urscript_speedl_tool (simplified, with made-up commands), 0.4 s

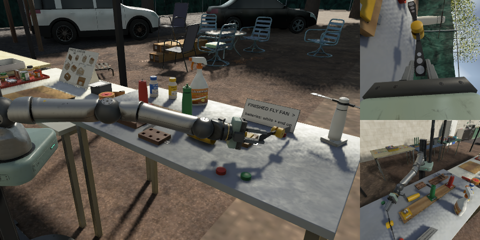R 303 476 902, 99 16 -1, 16 -99 5, 28. Base. Camera 566, 0 41 91, 100 0 0

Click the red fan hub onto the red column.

speedl(in_tool([0.013, -0.016, 0.001, 0.02, 0.14, -0.04]), a=5)
rq_move(212)
set_base([0.000, 0.000, 0.000])
